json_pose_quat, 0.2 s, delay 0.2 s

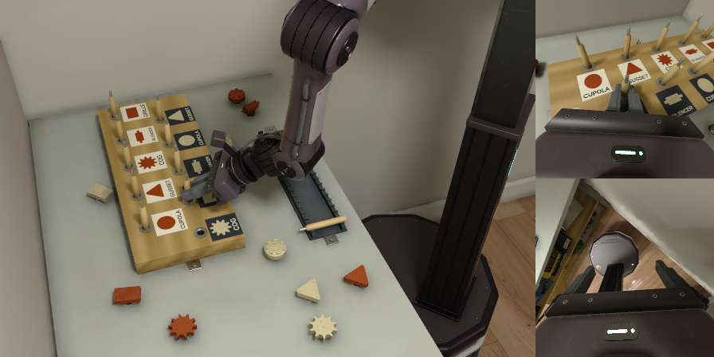R 277 -131 988, 0 0 -100, 0 -100 0, 110. L 380 502 860, 76 30 -57, 37 -93 0, 11. Base. Camera -206 1250 1788, 34 -64 -69, -88 -48 0
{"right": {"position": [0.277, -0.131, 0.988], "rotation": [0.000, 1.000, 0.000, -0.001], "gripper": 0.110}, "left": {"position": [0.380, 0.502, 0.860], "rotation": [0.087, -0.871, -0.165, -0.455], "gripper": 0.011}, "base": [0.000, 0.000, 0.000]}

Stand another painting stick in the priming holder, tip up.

{"right": {"position": [0.278, -0.130, 0.988]}, "left": {"position": [0.381, 0.502, 0.858], "rotation": [0.087, -0.872, -0.164, -0.453], "gripper": 0.022}}
